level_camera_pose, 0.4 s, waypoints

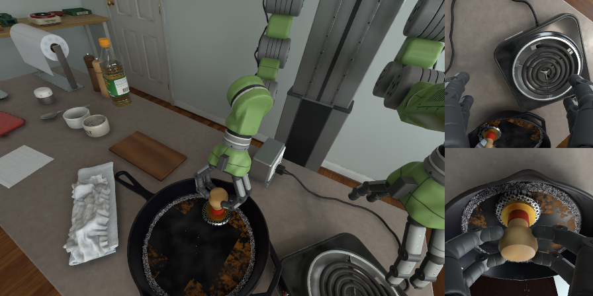R 17 436 295, -20 92 -33, 86 0 -51, 33, tips 18 -25 130, 18 23 131, -18 23 130, -18 -24 131. L 299 332 173, 0 100 0, -8 0 -100, 126, tips 18 74 147, 18 -74 147, -18 -74 147, -18 74 147. Base. Camera 523, 4 67 74, 100 -6 0
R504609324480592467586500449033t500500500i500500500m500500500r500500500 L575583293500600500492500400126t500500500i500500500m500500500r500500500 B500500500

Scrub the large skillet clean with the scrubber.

R515612314481593468586500449018t500519490i500470482m500471483r500530482
